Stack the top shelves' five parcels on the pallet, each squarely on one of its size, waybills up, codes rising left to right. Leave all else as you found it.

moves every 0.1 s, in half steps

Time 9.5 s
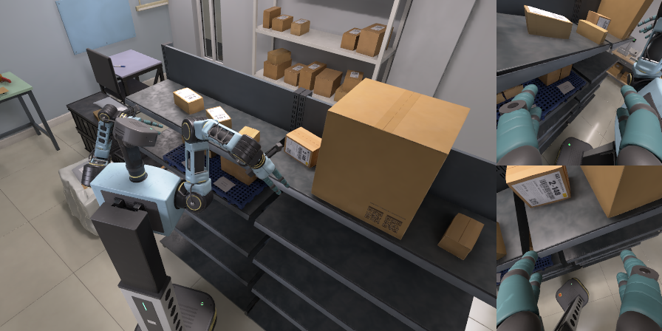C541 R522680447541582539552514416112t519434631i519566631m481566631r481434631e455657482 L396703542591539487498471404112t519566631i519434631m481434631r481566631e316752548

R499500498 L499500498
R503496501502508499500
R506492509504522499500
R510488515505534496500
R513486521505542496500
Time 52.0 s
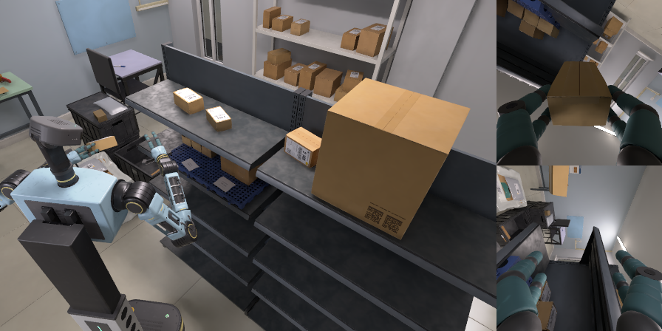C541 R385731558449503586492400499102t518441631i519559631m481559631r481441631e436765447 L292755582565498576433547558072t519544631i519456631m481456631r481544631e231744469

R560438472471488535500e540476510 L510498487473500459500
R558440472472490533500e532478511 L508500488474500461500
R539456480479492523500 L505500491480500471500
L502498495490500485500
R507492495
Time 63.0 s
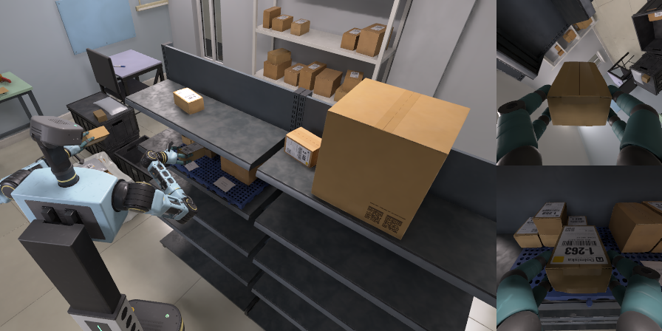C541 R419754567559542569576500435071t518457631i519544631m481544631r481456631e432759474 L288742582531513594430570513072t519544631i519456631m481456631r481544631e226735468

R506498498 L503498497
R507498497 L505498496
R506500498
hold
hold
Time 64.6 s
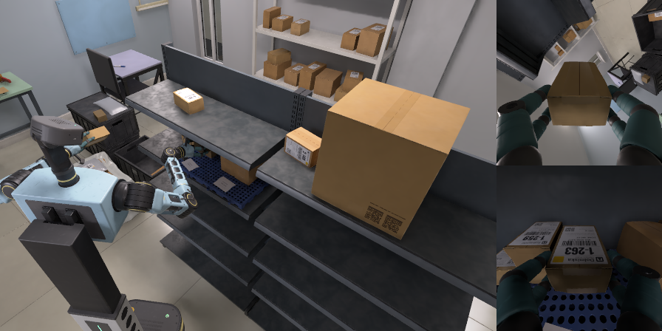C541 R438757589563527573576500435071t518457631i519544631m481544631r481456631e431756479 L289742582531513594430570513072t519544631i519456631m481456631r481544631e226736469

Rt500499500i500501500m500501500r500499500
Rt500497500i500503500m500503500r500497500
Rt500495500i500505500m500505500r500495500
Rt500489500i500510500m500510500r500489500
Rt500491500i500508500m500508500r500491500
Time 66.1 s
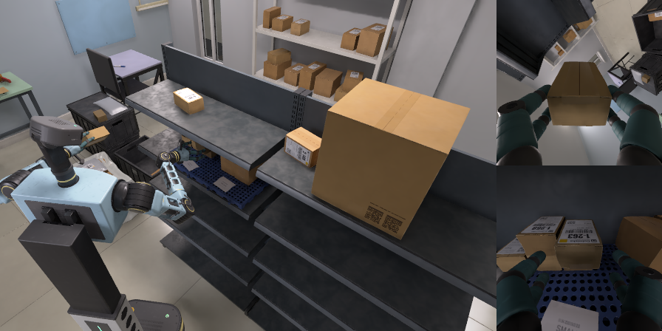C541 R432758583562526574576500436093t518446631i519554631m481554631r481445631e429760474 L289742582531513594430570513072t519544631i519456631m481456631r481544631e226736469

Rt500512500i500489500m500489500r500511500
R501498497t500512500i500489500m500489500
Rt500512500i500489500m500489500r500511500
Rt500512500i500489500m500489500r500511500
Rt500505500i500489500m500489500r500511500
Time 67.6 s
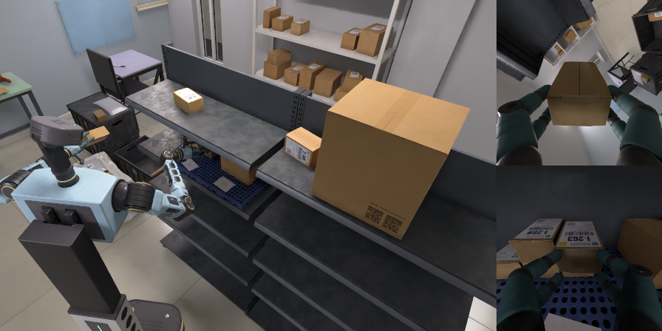C541 R437758589563526574576500435048t518468631i519532631m481532631r481468631e429758477 L289742582531513594430570513072t519544631i519456631m481456631r481544631e226736469

R534498536
R524498523
hold
hold
hold
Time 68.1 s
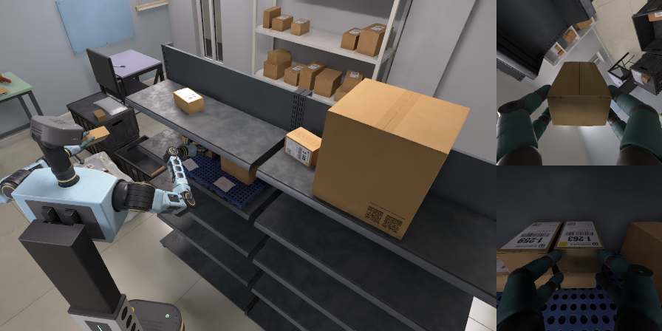C541 R441758594562526574576500435049t518468631i519532631m481532631r481468631e430756481 L289742582531513594430570513072t519544631i519456631m481456631r481544631e226736469

hold
hold
hold
R500498496
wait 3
R476498473500498500500 L487508494504500511500
R450496451500492500500t500494500i500506500m500506500r500494500 L470518495507498523500
R422498441501480497500t500482500i500517500m500518500r500482500 L454528499512494534500
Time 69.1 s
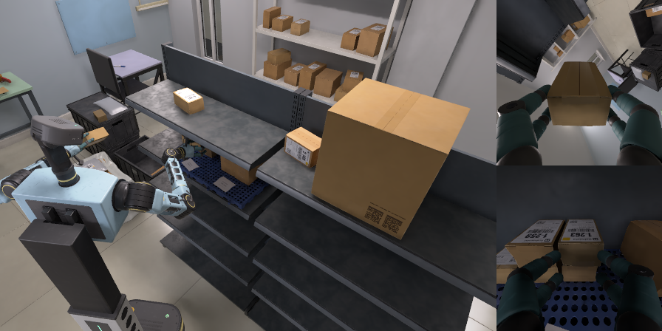C541 R438758591561526574577500436050t518467632i519533631m481533631r481468631e430757478 L287743582530513595427567514072t519544631i519456631m481456631r481544631e226735467

R410500448501468497500t500471499i500529500m500529500r500471500e518520454 L445528507513488538500
R409506466503460497500t500475500i500528500m500528500r500471500e522512459 L441528515515484537500
R413512481503454497500t500483499e527504465 L446524522515482537500
R417514492503452497500r500490499e527500470 L455518522514484540500
R418516494503450497500 L468510517515486542500
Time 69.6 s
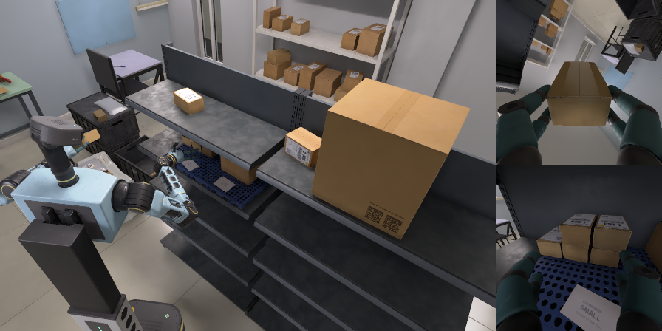C541 R419759584540524588591499459112t518436631i519564631m481564631r481436631e434760470 L275749586518510598411543512072t519544631i519456631m481456631r481544631e228739465

R420512493503450497500 L484500509516492541500
R416512490504448499500 L498490501518498540500e505506507
R416512490504448499500 L509484496517502536500e501500508
R417512492506448498500 L517482493515504531500e497496508
R418514494506448498500 L515486494508504520500e500500506
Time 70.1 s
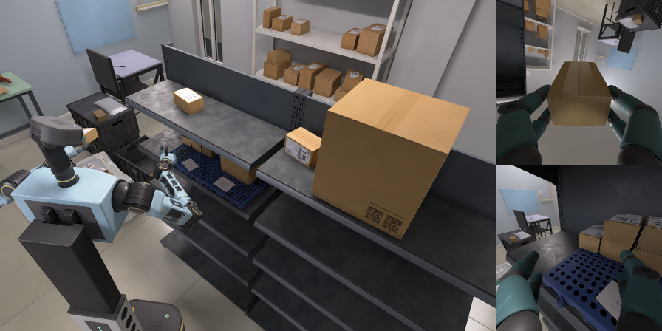C541 R401762584508521597600497493112t518435631i519565631m481565631r481435631e439759466 L274748587514503599402516513072t519544631i519456631m481456631r481544631e228740466

R419514496506448498500 Le501500504
R419512496504448499500
R416512495504448499500
R416512495504448500500 L501498497
R416512495504448500500
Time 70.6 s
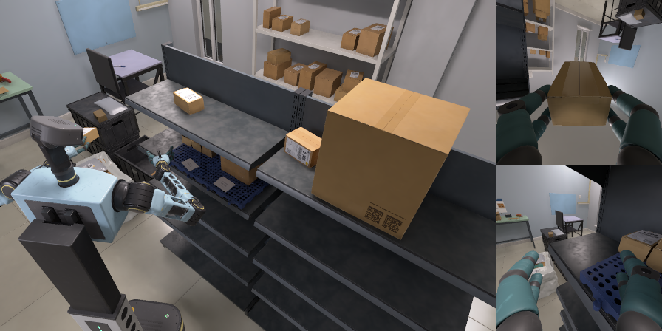C541 R381765583470518594595496531112t518435631i519565631m481565631r481435631e442755468 L275747587515502599402511514072t519544631i519456631m481456631r481544631e228740467

R419512496504448500500
R419510496504448500500
R421508495504448500500
R423496490504450499500
R437466478503456490500
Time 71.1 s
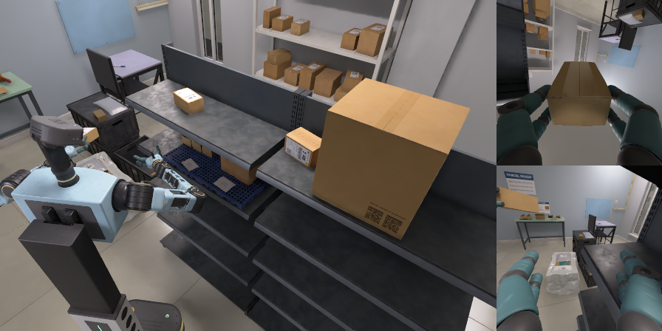C541 R363766582439515578578494562112t518435631i519565631m481565631r481435631e443748478 L275747587515502599402511514072t519544631i519456631m481456631r481544631e228740467

R456440466500464485500
R478444468500476485500
R495466476
hold
hold
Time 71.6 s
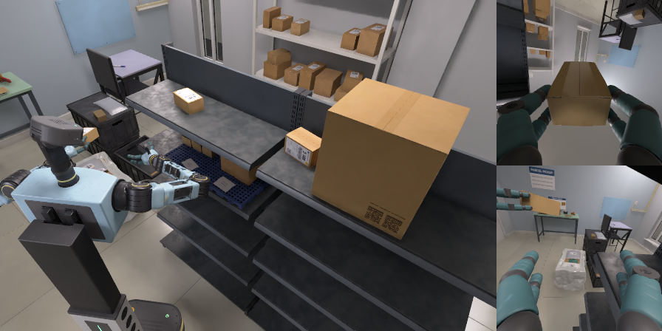C541 R359759578431520569569488572112t518435631i519565631m481565631r481435631e449733485 L275747587515502599402511514072t519544631i519456631m481456631r481544631e228740467

hold
hold
R516458481498502490500
R532418461496506480500e549388500
R548384446496512474500e563342490
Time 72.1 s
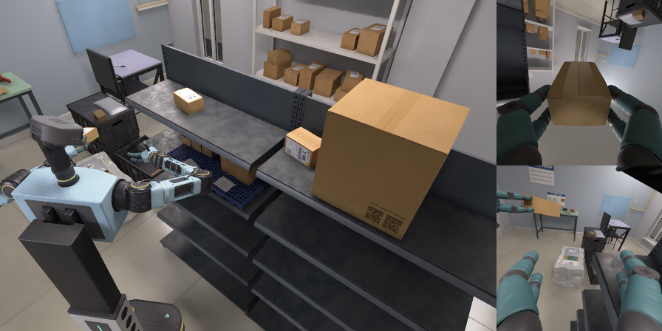C541 R361754576432523570569486571112t518435631i519565631m481565631r481435631e453726485 L275747587515502599402511514072t519544631i519456631m481456631r481544631e228740467

R555378439494514470500e554336478
R560378439493516471500e545338461
R560378439491516471500e533348448
R558378440491516471500
R558378440489514472500
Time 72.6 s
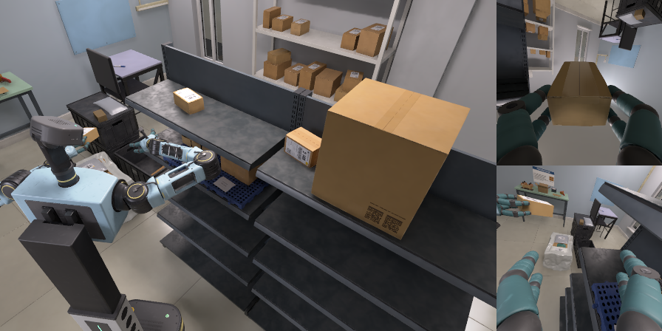C541 R373727563448540575572474564112t518435631i519565631m481565631r481435631e462695477 L275747587515502599402511514072t519544631i519456631m481456631r481544631e228740467

R556378441488514470500
R556376441487512473500
R556378441485512474500
R559378442486510475500e503452443
R565380448485510478500
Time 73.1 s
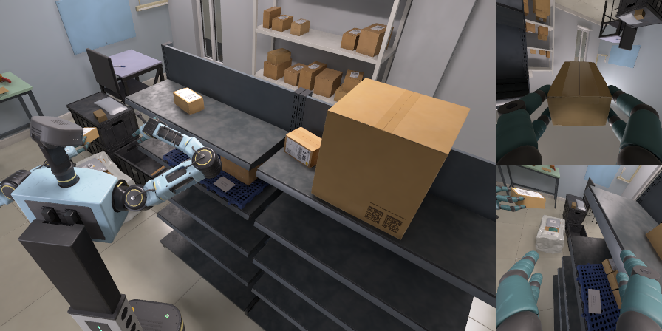C541 R386703552464555575572466560112t518435631i519565631m481565631r481435631e464681463 L275747587515502599402511514072t519544631i519456631m481456631r481544631e228740467

R575384461487508484500
R591398485491506493500
R606418511497504503500
R615446540504502516500
R620470562508500525500
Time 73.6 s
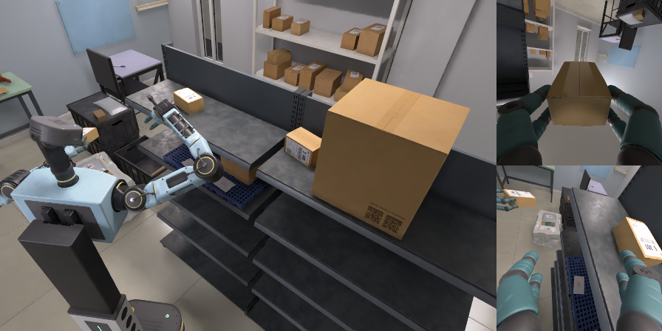C541 R405685553466558574574468559112t518435631i519565631m481565631r481435631e467681456 L275747587515502599402511514072t519544631i519456631m481456631r481544631e228740467

R619490577511498532500
R618500584512496534500
R615504588512494536500
R616506589511492539500e497520531
R614506590510492541500
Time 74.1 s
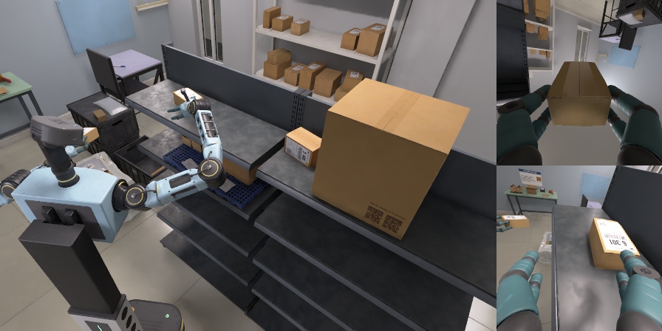C541 R429685571449542575577484561112t518435631i519565631m481565631r481435631e469688458 L276747587515502599402511514072t519544631i519456631m481456631r481544631e228740467

R613506588509492539500
R602506582508492536500
R587506571506492532500e467524591
R555504547503494523500e471520572
R526502522 L499498496502500499500
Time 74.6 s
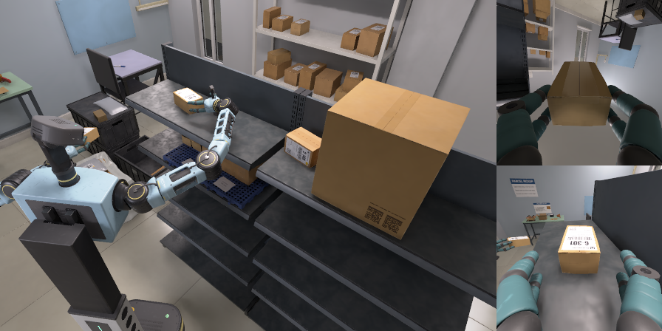C541 R447686586437527573575500566112t518435631i519565631m481565631r481435631e464692473 L276747587515502599402511514072t519544631i519456631m481456631r481544631e228740467

hold
hold
hold
hold
hold
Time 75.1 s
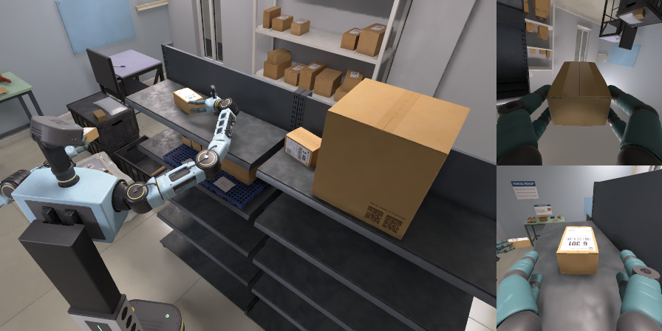C541 R447686586437526573575500566112t518435631i519565631m481565631r481435631e463692474 L276747587515502599402511514072t519544631i519456631m481456631r481544631e228740466

hold
R497500499 L497500499
hold
hold
hold
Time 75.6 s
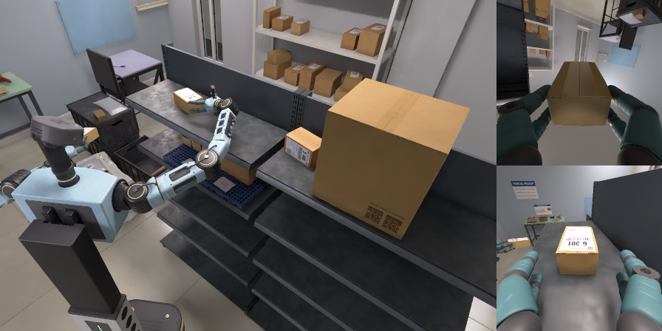C541 R447686586437526573575500566112t518435631i519565631m481565631r481435631e463692475 L275747587515502599402511514072t519544631i519456631m481456631r481544631e228741466

hold
L499498498
hold
R488508507
R468528523502502499500e493520520
R452546541e486532529
R444558553500504500500e481542538
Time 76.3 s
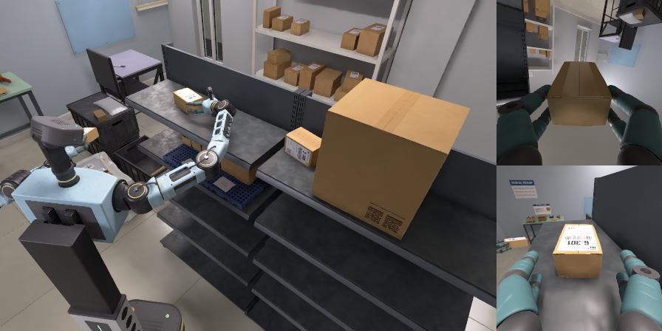C541 R443690590437526573576500565112t518435631i519565631m481565631r481435631e462695477 L275747587515502599402511514072t519544631i519456631m481456631r481544631e228741467

R447554551e477538539
R457544543e476532538
R472530526t500512500i500488500m500488500r500512500
R484516513
Rt500511500i500489500m500489500r500512500
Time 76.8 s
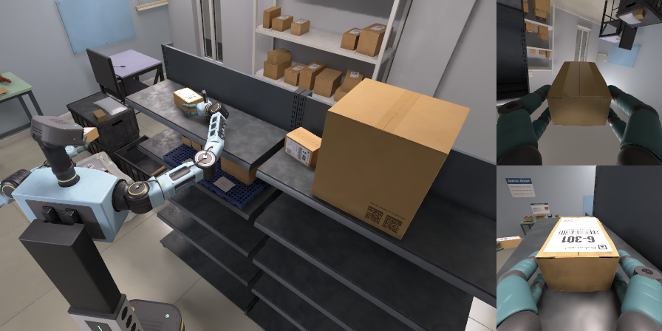C541 R435699599438526574577500564094t518446631i519556632m481556632r481445631e459700483 L275747587515502599402511514072t519544631i519456631m481456631r481544631e228740466

R497500499t500510499i500490499m500490499r500511499
Rt500504500i500496500m500496500r500504500
Rt501500500i500501500m500501500r500501500
Rt500506501i500491501m500491501r500509501
Rt500513501i500480501m500481501r500519501
Rt500518500i500473500m500473500r500526500
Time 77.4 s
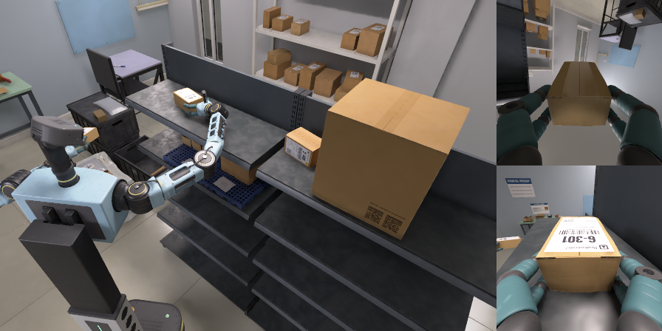C541 R435699599438526574577500564087t519449631i519552631m481552631r481449631e458701484 L275747587515502599402511514072t519544631i519456631m481456631r481544631e228741466

hold
hold
R500498496r500524499
hold
hold
hold
R501496493
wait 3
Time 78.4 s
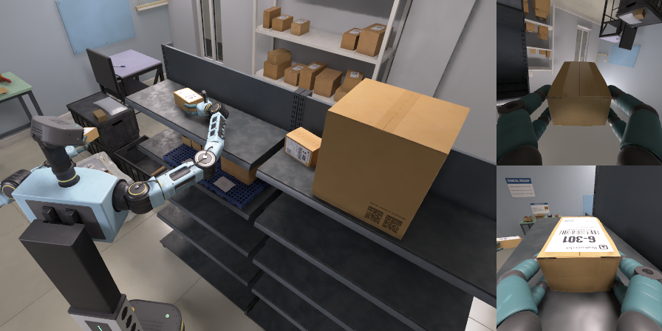C541 R435699599438526574577500564083t519451631i519550631m481550631r481451631e458701483 L275747587515502599402511514072t519544631i519456631m481456631r481544631e228741466

hold
R503476490 L492496501502500506500
R504452488 L489494511504500511500
R498432479505498502500 L496498534503496518500
R487424473508496503500 L510502552499494520500
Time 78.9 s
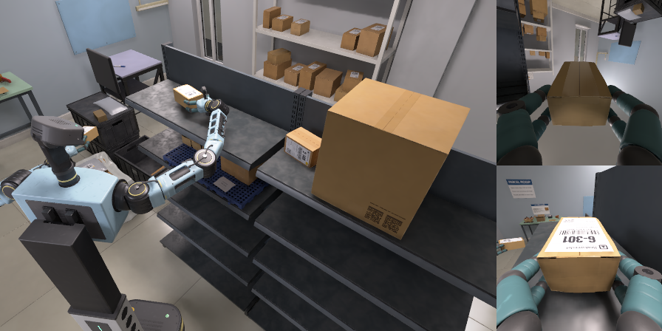C541 R436692597438525574576500565083t519451631i519550631m481550631r481451631e458698483 L275747591514501599401505514072t519544631i519456631m481456631r481544631e228740468

R474424457512490504500 L515504548498494516500
R465426445514486503500
R466444436513484501500
R475462437510486498500
R486478454506490498500
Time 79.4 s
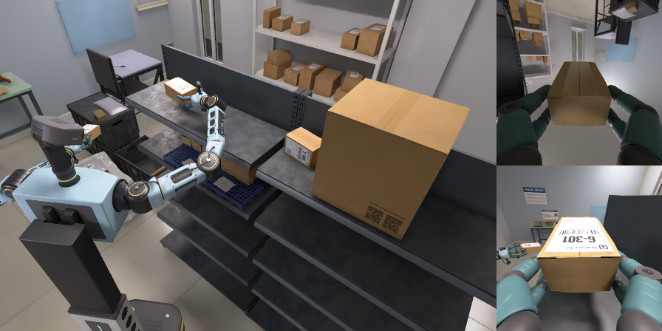C541 R430680588432520570571495570083t519451631i519550631m481550631r481451631e462697477 L276748596511503599401499511072t519544631i519456631m481456631r481544631e230741475

R494490474
hold
hold
hold
hold
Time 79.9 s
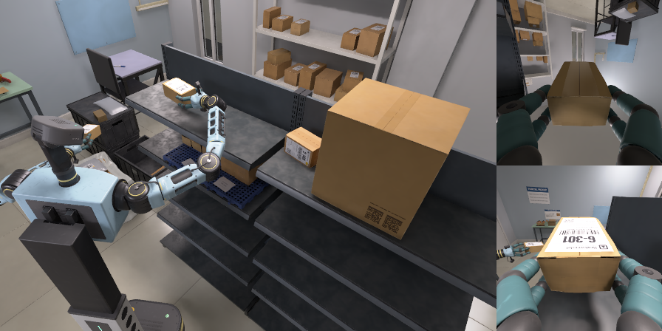C541 R429680586430520569569494572083t519451631i519550631m481550631r481451631e463697476 L276748596512504599401499512072t519544631i519456631m481456631r481544631e230741475

hold
hold
R497496493 L497496493
L497496493
hold
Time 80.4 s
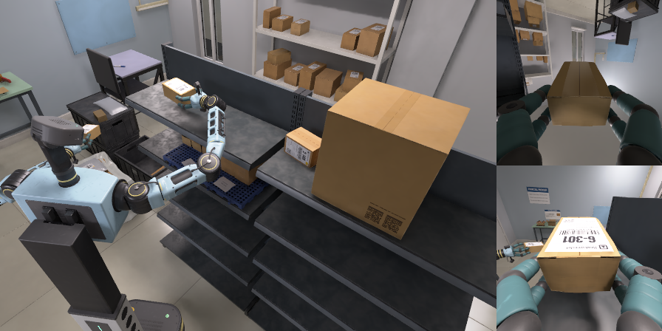C541 R429679585430520569569494572083t519451631i519550631m481550631r481451631e463697476 L276747595512503599401499512072t519544631i519456631m481456631r481544631e230740475

hold
hold
B500500499
B499498493
B498494480
B497490465
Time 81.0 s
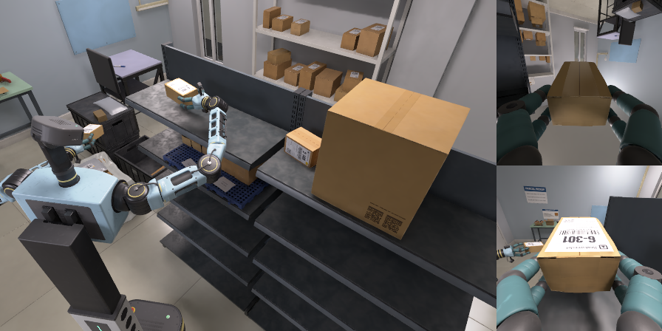C541 R432679583432520570571494570083t519451631i519550631m481550631r481451631e465697473 L280748596514504599401500514072t519544631i519456631m481456631r481544631e232740477

B496487451
L510494494 B495484440
B494481431
B493480425
R500498494503500501500 B493479421
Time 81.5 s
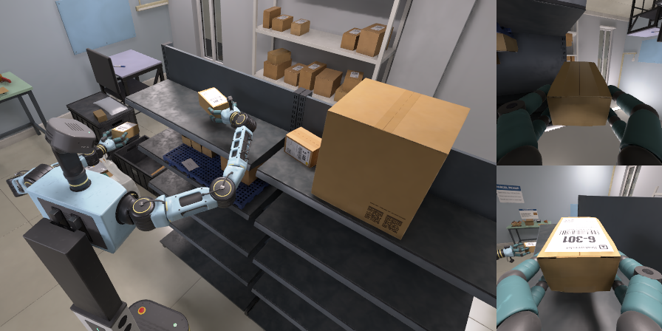C541 R476679552451520585586494551083t519451631i519550631m481550631r481451631e478697441 L331747602537504593407499537072t519544631i519456631m481456631r481544631e251740495

B493479421
R496496495 B493480425
B494482432
B495484440
B496487451
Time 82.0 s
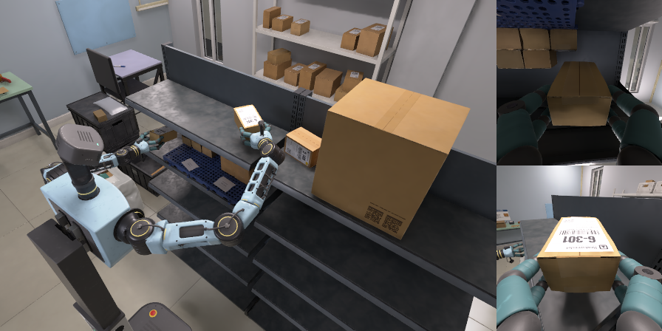C541 R510679510473519594596494529083t519451631i519550631m481550631r481451631e485697401 L381747594559503581419499559072t519544631i519456631m481456631r481544631e279740511

B497490465
B498495480
hold
hold
hold
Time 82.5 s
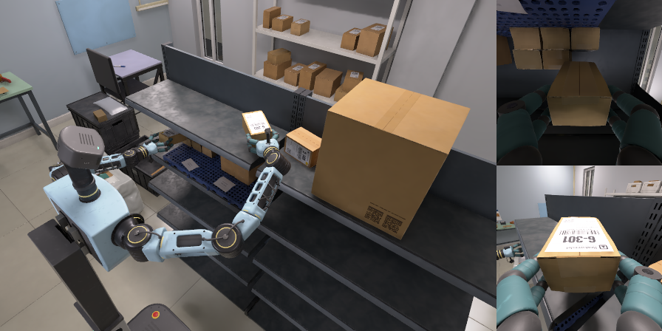C541 R514679501478519596597494524083t519451631i519550631m481550631r481451631e485697391 L390747592563504578422499563072t519544631i519456631m481456631r481544631e287740514

hold
hold
hold
hold
hold
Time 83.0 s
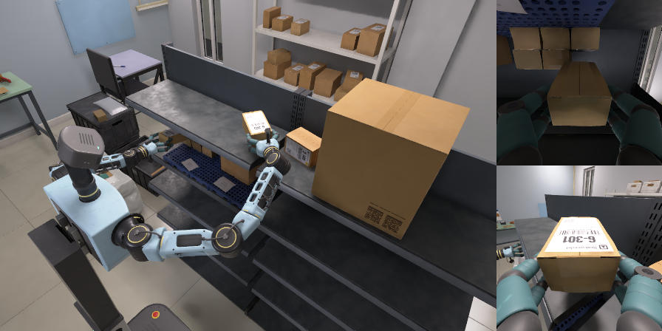C541 R515679501478519596597494524083t519451631i519550631m481550631r481451631e485697391 L391747591563503578422499563072t519544631i519456631m481456631r481544631e287740514

hold
L481504516499502498500
L468510528
L468510528
L480504514500502500500
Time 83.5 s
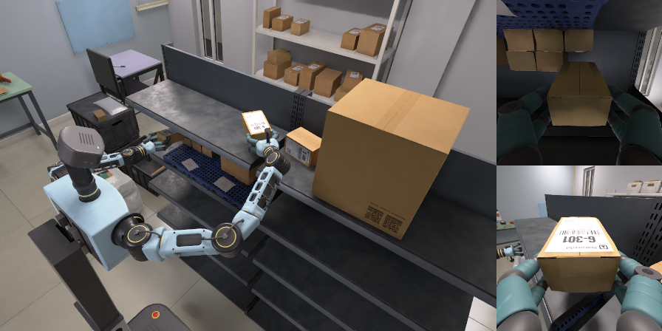C541 R514679501478519596597494524083t519451631i519550631m481550631r481451631e485697391 L387749595563503577423500564072t519544631i519456631m481456631r481544631e286740514

hold
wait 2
Ri501475500m501475500r501523500
Rt499515501i501475500m501475500r501523500
Ri501475500m501475500r501523500 L499498498
Ri501475500m501475500r501523500 L500498500
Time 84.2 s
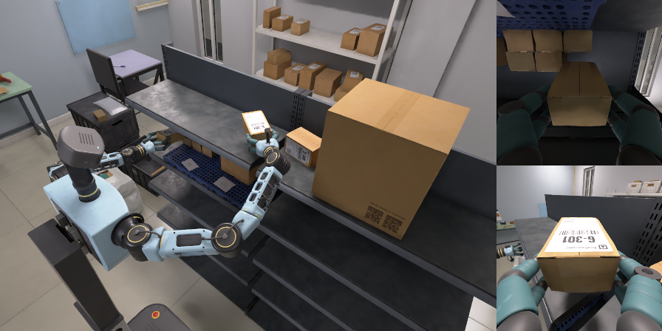C541 R514679501478519596597494524083t518451631i519550632m481550632r481451632e485697391 L387749596564504577423500564072t519544631i519456631m481456631r481544631e286739514

Rt500516500i501476500m501476500r501524499
Ri501476500m501476500r501524499
hold
hold
Ri501476500m501475500r501523499 L519500527
Ri501476499m501475499r501523499 L542502556
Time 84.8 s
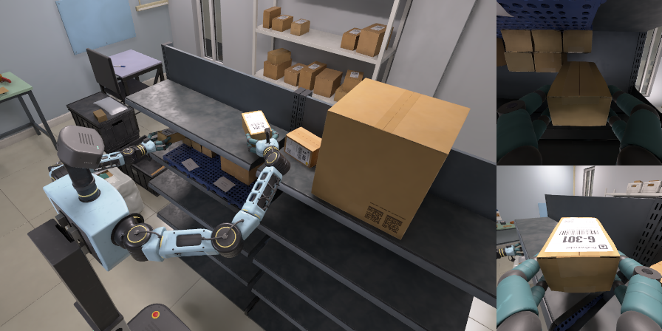C541 R514679501478519596597494524083t518451631i519550632m481550632r481451631e485697391 L388749598564504577423500564072t519544631i519456631m481456631r481544631e287740514

Ri501476499m501475499r501523499 L565506582
Ri501476500m501475500r501523499 L575510591
L576512588
L572512579
L562516559
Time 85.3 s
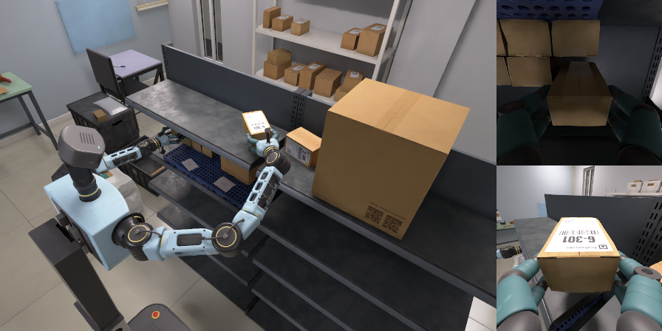C541 R515679502478519596597494524083t518451631i519550632m481550632r481451631e485697391 L402752615564504577423500564072t519544631i519456631m481456631r481544631e307745523

L552518539496500501500
L533522517490502508500
L512526502483500516500
L495528493478500520500
L488532492478500520500t500493500i500511500m500511500r500488500
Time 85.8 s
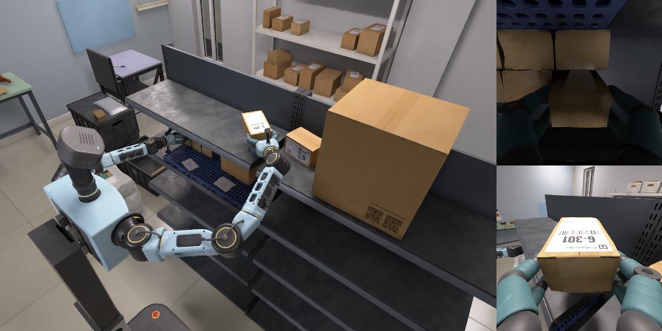C541 R514679501478519596597494524083t518451631i519550632m481550632r481451631e485697390 L409756619564514576423500564072t519544631i519456631m481456631r481544631e315740528

L490526496482500514500t500497500i500504500m500503500r500496500
L493516499488500509500t500501500i500499500m500499500r500501500
Lt500503500i500497500m500497500r500503500
L497500499t500505500i500495500m500496500r500505500
Lt500510500i500490500m500491500r500510500
